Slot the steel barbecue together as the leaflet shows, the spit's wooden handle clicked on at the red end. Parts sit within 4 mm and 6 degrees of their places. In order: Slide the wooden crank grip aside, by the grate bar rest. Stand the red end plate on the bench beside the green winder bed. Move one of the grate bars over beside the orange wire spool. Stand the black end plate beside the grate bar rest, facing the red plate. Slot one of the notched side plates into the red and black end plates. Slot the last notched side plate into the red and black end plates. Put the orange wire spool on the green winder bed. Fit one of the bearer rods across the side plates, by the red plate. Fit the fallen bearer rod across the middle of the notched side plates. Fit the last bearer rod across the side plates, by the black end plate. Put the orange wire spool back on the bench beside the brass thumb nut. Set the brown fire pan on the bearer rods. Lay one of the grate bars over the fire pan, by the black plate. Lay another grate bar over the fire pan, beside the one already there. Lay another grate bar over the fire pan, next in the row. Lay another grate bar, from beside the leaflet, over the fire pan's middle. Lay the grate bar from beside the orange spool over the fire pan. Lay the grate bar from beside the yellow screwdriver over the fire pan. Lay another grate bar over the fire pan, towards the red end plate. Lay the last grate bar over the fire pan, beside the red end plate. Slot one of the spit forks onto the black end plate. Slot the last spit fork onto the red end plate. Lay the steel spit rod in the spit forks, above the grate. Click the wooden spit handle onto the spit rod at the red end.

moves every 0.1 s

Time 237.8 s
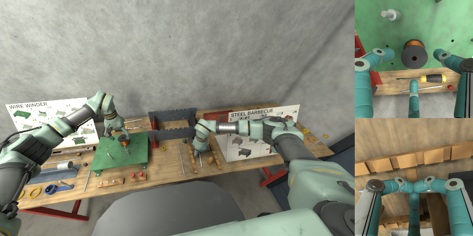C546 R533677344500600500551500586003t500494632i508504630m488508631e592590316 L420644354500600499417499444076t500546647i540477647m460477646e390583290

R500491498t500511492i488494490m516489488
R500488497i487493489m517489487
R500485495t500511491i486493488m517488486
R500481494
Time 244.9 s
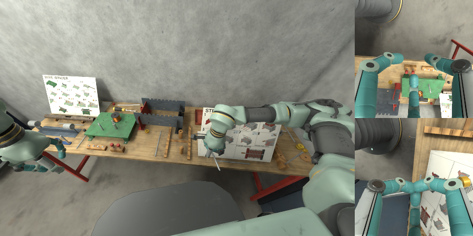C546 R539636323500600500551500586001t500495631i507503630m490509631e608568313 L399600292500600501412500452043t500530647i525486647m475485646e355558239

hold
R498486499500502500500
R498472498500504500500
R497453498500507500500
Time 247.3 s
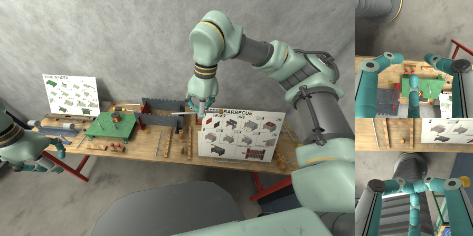C546 R519580331502600499578498438001t500495631i507503630m490509631e586541326 L400600292500600501412500452043t500530647i525486647m475485646e356557239

R486510509501542500500e483519509
R486509509501542500500e483516508
R487509508500542500500e485511506
R487509508500541500500
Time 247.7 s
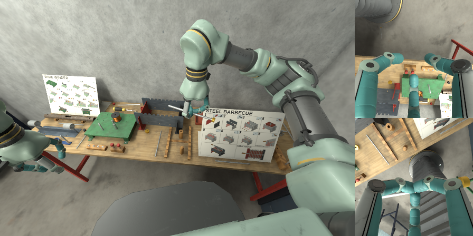C546 R514584334501600499538499407001t500495631i507503630m490509631e580546328 L400601292500600501412500452043t500530647i525486647m475485646e356557239

R487510508500541500500e485509505
R486510508500542500500e485510505
R486509508500542501500e487508504
R486509508500542501500e485508504
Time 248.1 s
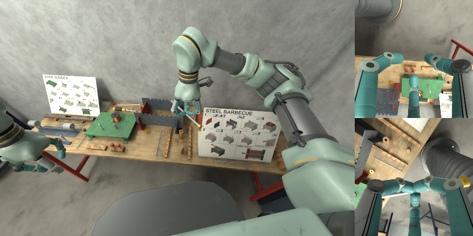C546 R509588338501600498488498401001t500495631i507503630m490509631e575549330 L400601292500600501412500452043t500530647i525486647m475485646e356557239

R487510509500542500500e487506503
R487510509500542500500e485507504
R487513509500542500500e486512503
R488524509500540501500e487518503
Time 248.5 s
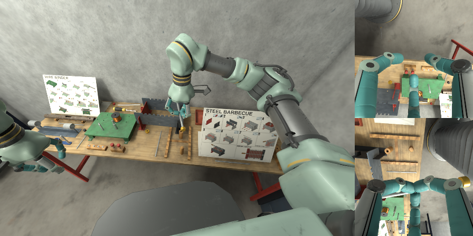C546 R504592341500600498441498419001t500495631i507503630m490509631e571552331 L400601292500600501412500452043t500530647i525486647m475485646e356558239

R490541509500538501500
R493555509500532500500
R495559509500526500500
R497563508500521500500
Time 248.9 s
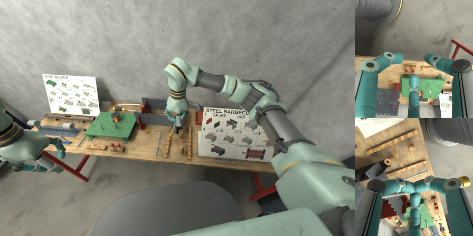C546 R501611345499600498415498447001t500495631i507503630m490509631e568564331 L400600292500600501412500452043t500530647i525486647m475485646e356557239

R499563507500519501500t501519482m522478473e498541493
R500555506501516501500
R500542504501512500500
R500525502500507500500e497514497
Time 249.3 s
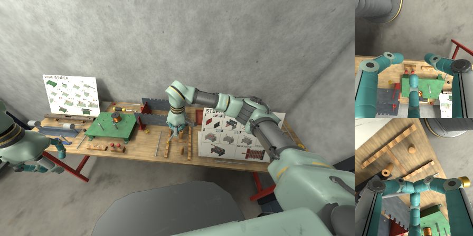C546 R500631347499600498407498464001t500495631i507502630m490508631e568578328 L400601292500600501412500452043t500530647i525486647m475485646e356558239

R500511500500503500500
hold
hold
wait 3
R502498500
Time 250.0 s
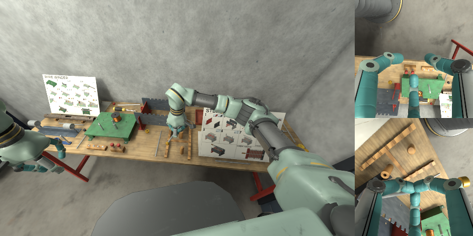C546 R500632347499600498406498465001t500495631i507502630m490508631e568579328 L400601292500600501412500452043t500530647i525486647m475485646e356557239

hold
hold
hold
R497498506500503500500 L509505500498505497500t500496500i497502500m503502500
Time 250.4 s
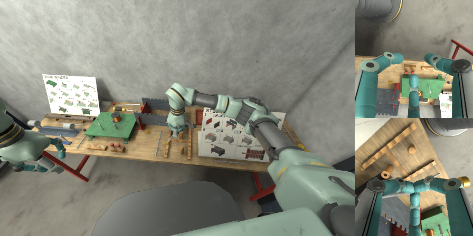C546 R500632348499600498406498465001t500495631i507502630m490508631e568579328 L400601292500600500412500452043t500530647i525486647m475485646e356558239

R493498514500506500500 L516511501497510493500t500496499i495503499m504502499
R489498520500508500500 L524517504498517488500t500489496i486508494m513508495
R489498521500508500500 L526519507501521484500t500498499i497502499m503501499
R493498514 L527518509505523480500t500491497i490506496m510506496
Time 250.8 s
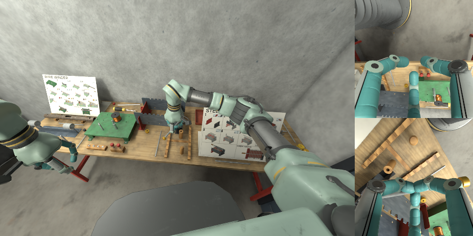C546 R496632355499600498403498474001t500495631i507502630m490508631e563578329 L408607294515599497405513471025t500522644i517491644m482490644e357561241

R497498506 L525515509507521477500t500504502i506496503m495497503
R501498500501501501500 L523511509507517474500
L522509509505514472500
L521509510502511471500t500502501
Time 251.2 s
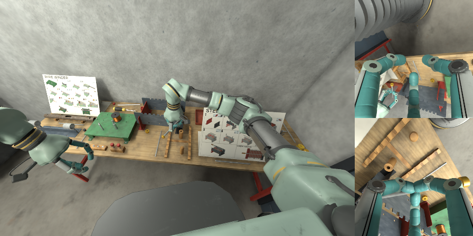C546 R496632356498600498403498476001t500495631i507502630m490508631e562578329 L417611298544590497411544493034t500525646i521488646m479488646e356565238

R501499499 L520508511498508470500
L519507511494505469500
L518506510490503470500
L518506508487500471500
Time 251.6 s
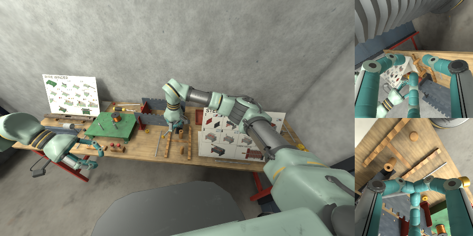C546 R496632356498600498403498476001t500495631i507502630m490508631e562578329 L424614301573567487432573493035t500525646i522487646m478487647e358572240

L518505507483499473500
L518504506480498475500
L517504507478499477500
L516504506477499479500
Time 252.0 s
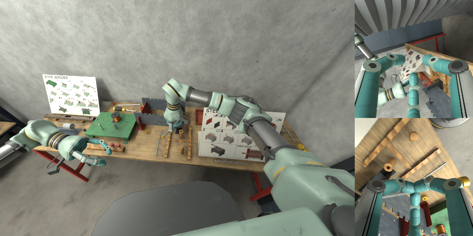C546 R496632356498600498403498476001t500495631i507502630m490508631e562578329 L430615304590537476457586472035t500525646i522487646m478487647e362582248

L515504506475499480500
L514503506475498481500
L514503505474499482500
Rt501519482m521478474 L514502505474499482500
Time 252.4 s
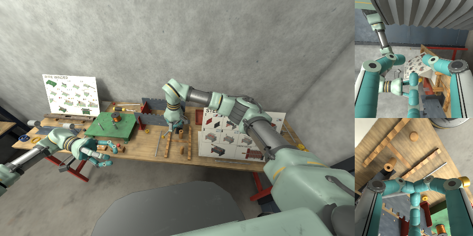C546 R496632355498600498403498476001t500495631i507502630m490508631e562578329 L435615306595507471477581445035t500525646i522487646m478487647e368592254

L514502505473499483500
L514503505473499483500
L514502505473498483500
L514503505473498483500
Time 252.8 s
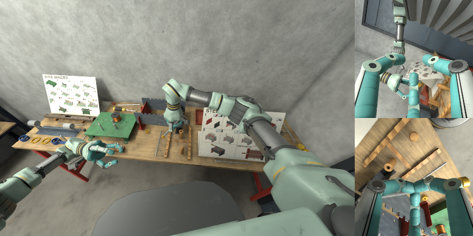C546 R496632355498600498403498476001t500495631i507502631m490508631e562578329 L439616308594477475494561421035t500525646i522487646m478487647e375601258

L513503505472497484500
L513503505472497484500
L513502505472496484500
L514502505472496484500
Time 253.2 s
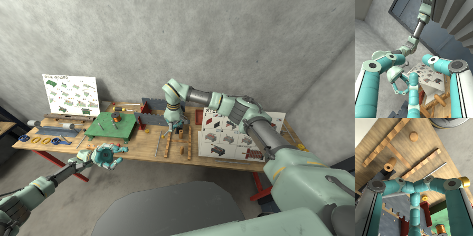C546 R496632355498600498403498476001t500495631i507502631m490508631e562578329 L443617311588453491506531405035t500525646i522487646m478487647e380609256

L514502505472495485500
L514503505472495486500
Rt501519482 L514503505472495486500
Rt501519482 L514504505472495486500
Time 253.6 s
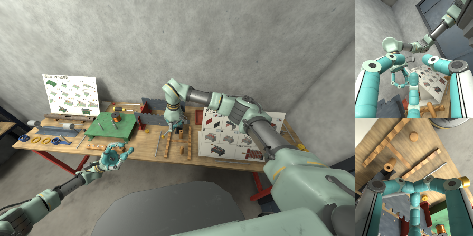C546 R496632355498600498403498476001t500495631i507502631m490508631e562578329 L447618314578439514514495401035t500525646i522487646m478487647e382615250

Rt501519482 L514504505471495486500
Rt501519482 L513504505471495487500
Rt501519482 L513504505471495487500
Rt501519482 L514503505471494487500
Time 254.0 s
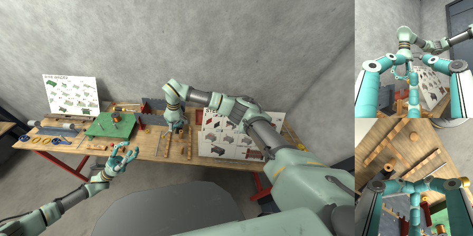C546 R495632356498600498403498476001t500495631i507502631m490508631e562578329 L451619317566437541516458410035t500525646i522487646m478487647e383618242

Rt501519482 L514504506471494488500
Rt501519482 L514504506471494488500
Rt501519482 L514504506471494489500e499502485
Rt501519482 L515505506470494490500e500502485
